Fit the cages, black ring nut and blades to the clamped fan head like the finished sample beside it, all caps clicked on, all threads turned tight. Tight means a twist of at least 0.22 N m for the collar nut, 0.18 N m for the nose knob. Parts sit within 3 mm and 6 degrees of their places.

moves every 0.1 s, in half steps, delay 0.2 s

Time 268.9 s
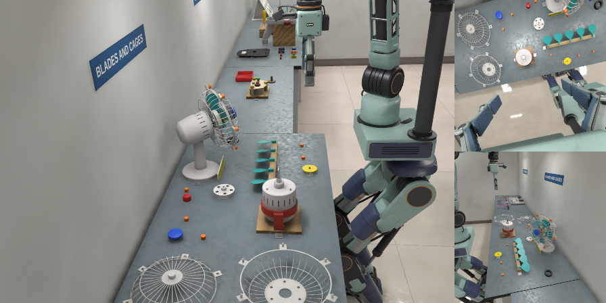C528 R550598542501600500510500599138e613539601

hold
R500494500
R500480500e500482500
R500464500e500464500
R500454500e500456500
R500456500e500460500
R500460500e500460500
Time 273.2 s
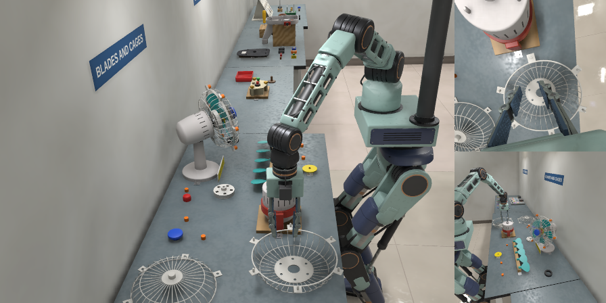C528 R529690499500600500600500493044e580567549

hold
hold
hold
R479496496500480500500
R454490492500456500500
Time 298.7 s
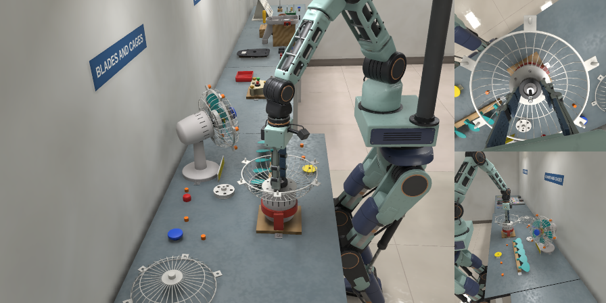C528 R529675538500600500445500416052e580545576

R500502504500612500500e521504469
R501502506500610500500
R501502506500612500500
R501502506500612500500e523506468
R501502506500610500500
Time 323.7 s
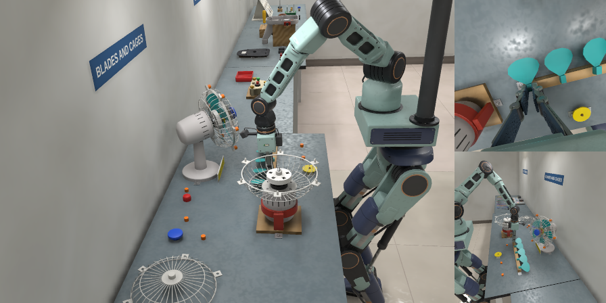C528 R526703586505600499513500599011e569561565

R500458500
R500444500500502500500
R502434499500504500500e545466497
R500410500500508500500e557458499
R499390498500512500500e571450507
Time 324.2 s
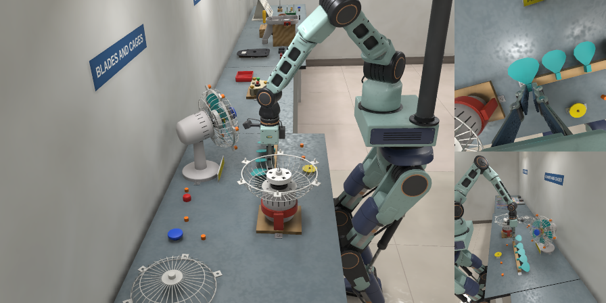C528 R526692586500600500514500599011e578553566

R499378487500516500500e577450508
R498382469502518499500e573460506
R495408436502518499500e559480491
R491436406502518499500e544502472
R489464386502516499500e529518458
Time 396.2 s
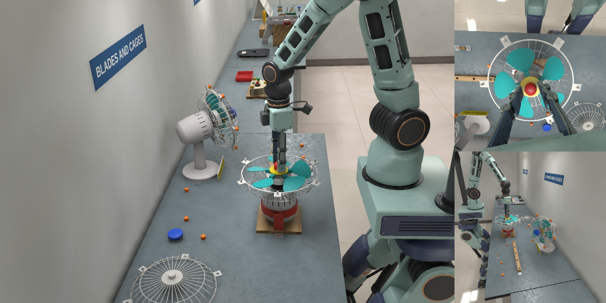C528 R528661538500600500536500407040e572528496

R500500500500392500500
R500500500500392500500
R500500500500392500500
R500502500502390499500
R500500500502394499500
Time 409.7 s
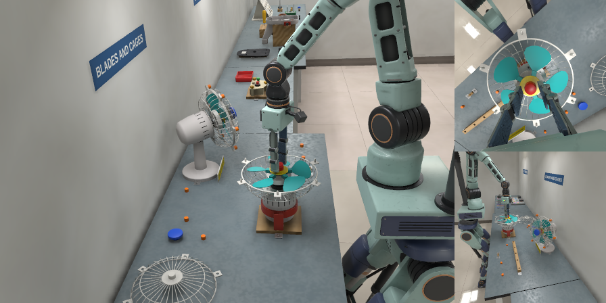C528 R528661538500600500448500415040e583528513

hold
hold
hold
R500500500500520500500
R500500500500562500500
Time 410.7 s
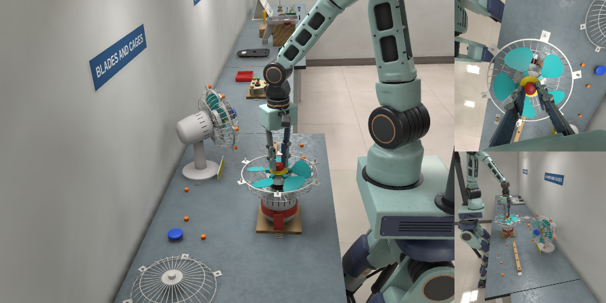C528 R528661538500600500402500480028e582527511

R500500500500608500500
R498500501501608502500
R498500501501606502500
R498500501499606503500
R498500501499610503500
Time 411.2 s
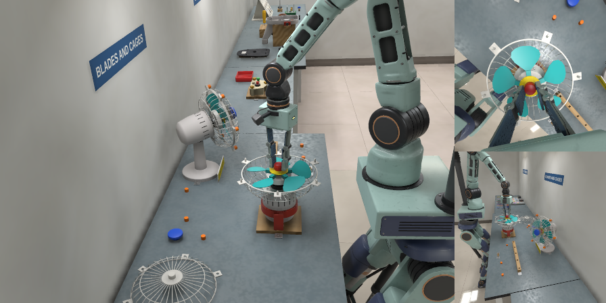C528 R528661538501600500430500571028e580527510

R498500501501608502500
R498500501500606500500
R498500501501608502500
R498500501501608502500
R499500503500608500500
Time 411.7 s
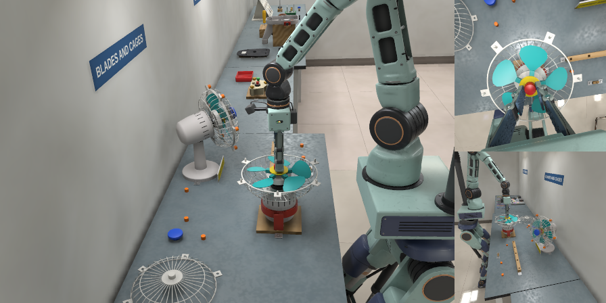C528 R528661538500600500524500597028e580527508

R499500503500608500500
R499500503501608502500
R499500503501608502500
R499500503501608502500
R499500503501608502500
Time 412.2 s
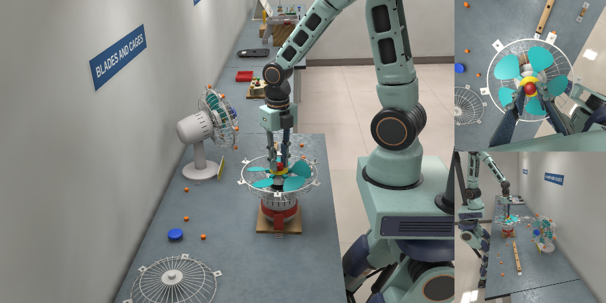C528 R528661538500600500595500531028e579527507

R499500503501606502500
R499500503501608502500e502498503
R499500503501606502500
R500500504501608502500
R501500502501608502500
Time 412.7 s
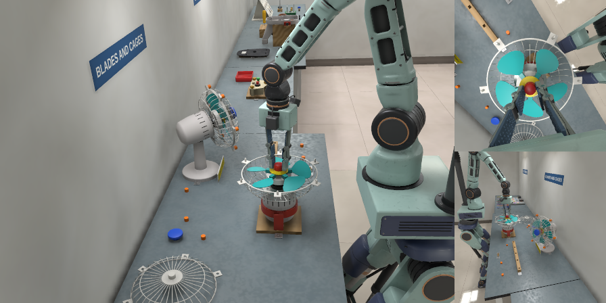C528 R528662538501600500576499435028e578527507

R501500502501608502500
R501500502501608502500
R501500502501606502500
R501500502501592502500
R501500502500560500500
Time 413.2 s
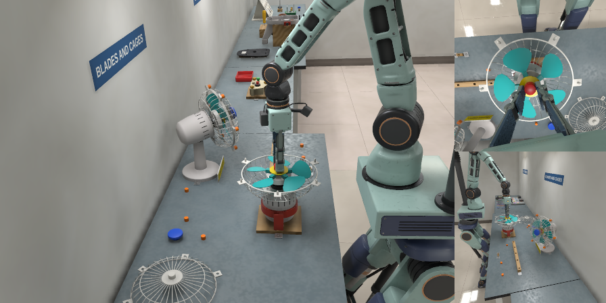C528 R528662538500600499486499401028e577527505

R501500502502530499500
R501500502502520499500
R501500502500520500500e492502486
R501500502500520500500e483502475
R503502501502520499500e480502470
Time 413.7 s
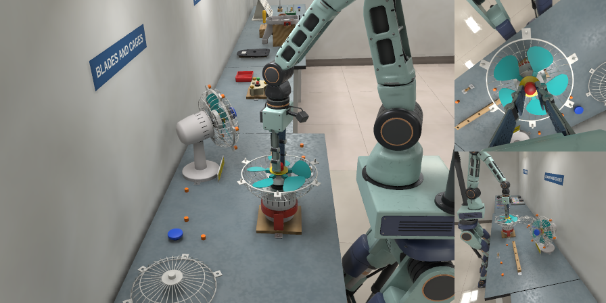C528 R528662538500600499452499412028e576527504

R503502501502520499500e476504468
R503500501502520499500e476506468
R503500501502520499500e476506468
R501500502502520499500e476508468
R501500502502512499500
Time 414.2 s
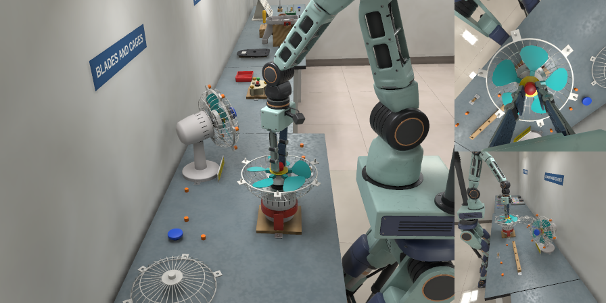C528 R527662538499600500436499423028e571528496

hold
hold
R501500502502500499512
hold
hold
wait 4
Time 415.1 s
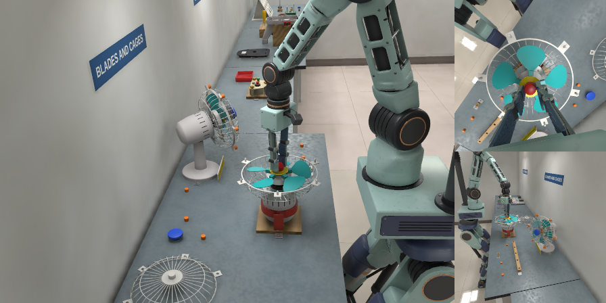C528 R527662538499600500432499427028e569529493

hold
R500500500500480500500e493502492
R500500500500438500500
R500500500499404498500
R501500502499394498500
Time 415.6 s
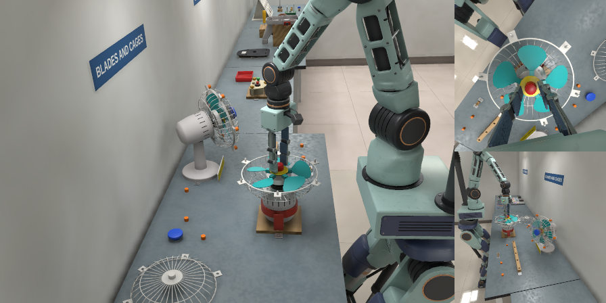C528 R528662539500600500441500419040e569529493

R500500500500392500500
R499500498500394500500
R500500500500394500500
R500500500500394500500
R502500499500392500500
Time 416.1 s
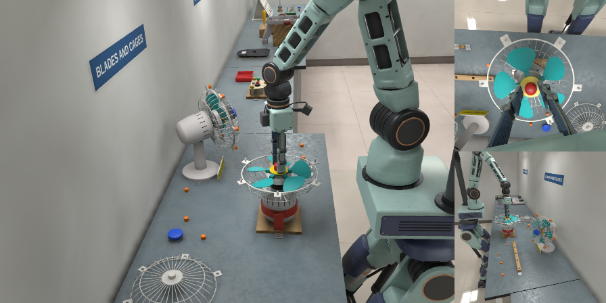C528 R528662538500600500536500407040e572528497

R500500500500392500500
R500500500500394500500
R500500500500392500500
R500500500502392499500
R500500500502394499500
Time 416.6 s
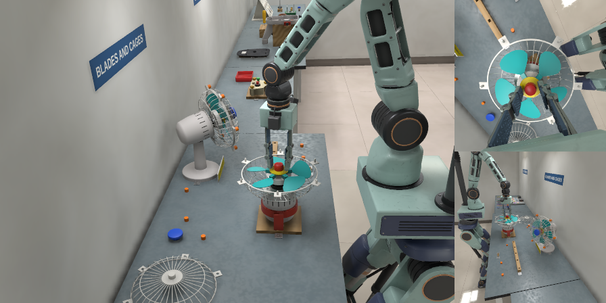C528 R528662539500600500598500482040e574527500

R500500500499394498500
R500500500499394498500
R500500500500394500500
R500500500500392500500
R500500500500390500500
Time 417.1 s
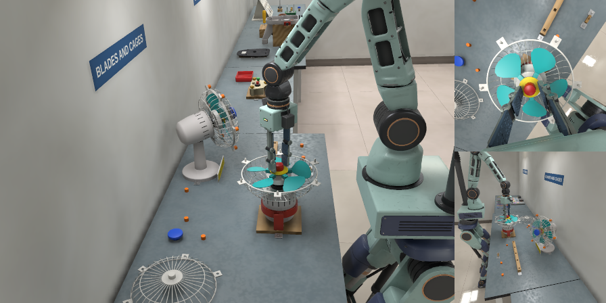C528 R528662538500600500568500573040e575527502

R498500501500392500500
R500500500502392499500
R500500500502394499500
R499500498500394500500
R500500500500394500500
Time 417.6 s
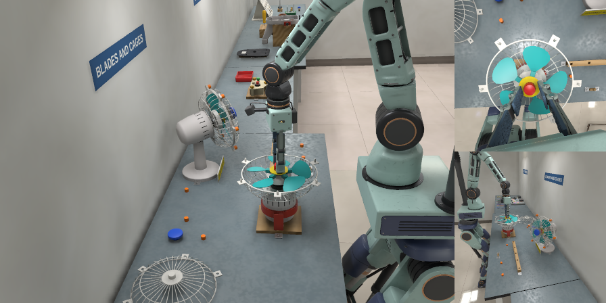C528 R528662539500600500473500596040e576527504

R500500500500394500500
R500500500502390499500
R500500500502392499500
R500500500500392500500
R500500500499394498500
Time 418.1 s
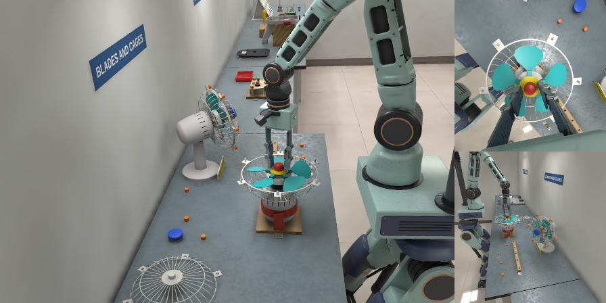C528 R528662538500600500404500528040e577527505

R500500500500392500500
R500500500500408500500
R500500500500442500500
R500500500500470500500
R500500500500480500500
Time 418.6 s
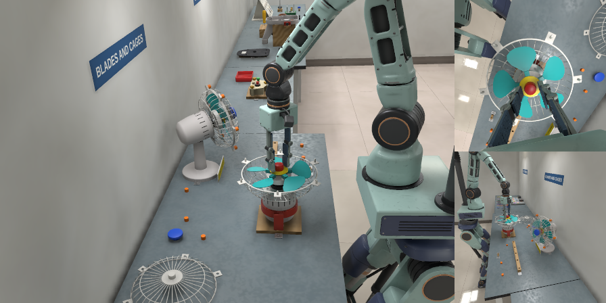C528 R528662538500600500419500442040e578527506

R500500500500482500500
R500500500500480500500
R500500500500480500500
R500500500500482500500e508500509
R500500500500482500500
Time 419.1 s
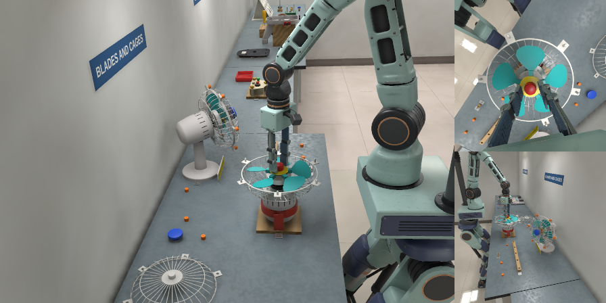C528 R528662538500600500433500426040e578527507

R501500502500480500500e519502528
R500500500500480500460e520502534
R498498501500486500500
Re509500511
hold
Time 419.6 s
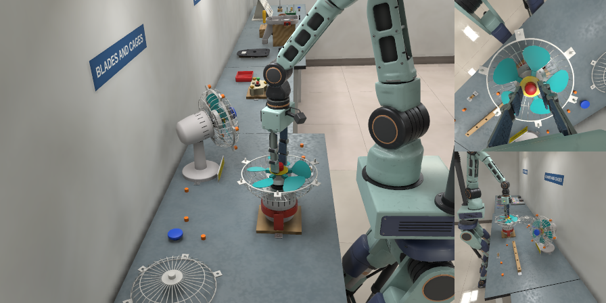C528 R528662539500600500447500415038e582527513

hold
hold
hold
R500500500500528500500
R500500500500572500500
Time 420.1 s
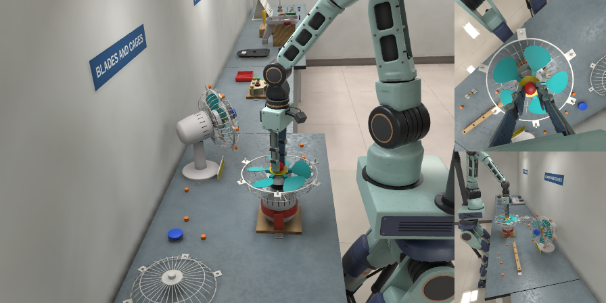C528 R528662538500600500448500415028e582528513

R500500500500600500500
R500500500500608500500
R500500500501608502500
R500500500501608502500
R500500500499606503500
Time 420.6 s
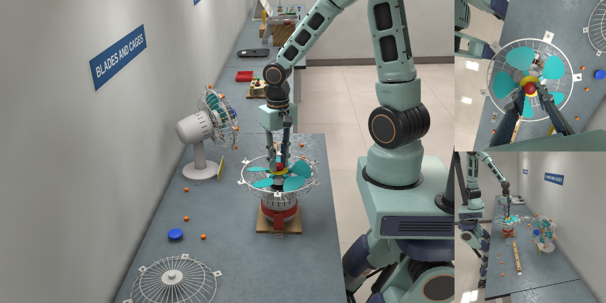C528 R528662539500600500404500474028e581527511

R500500500499606503500
R500500500499608503500
R498500501501606502500
R498500501501610502500
R498502501501608502500
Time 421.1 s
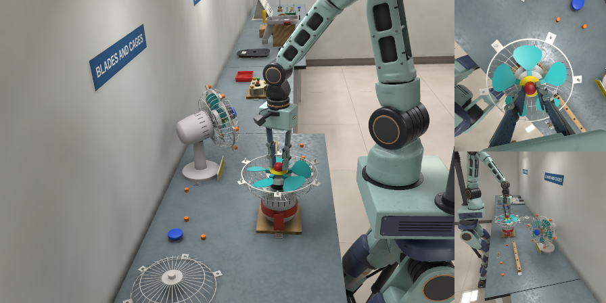C528 R528662538500600500426500567028e580527510

R498502501501606502500
R498502501501608502500
R498502501501608502500
R497502502501608502500
R497502502501608502500
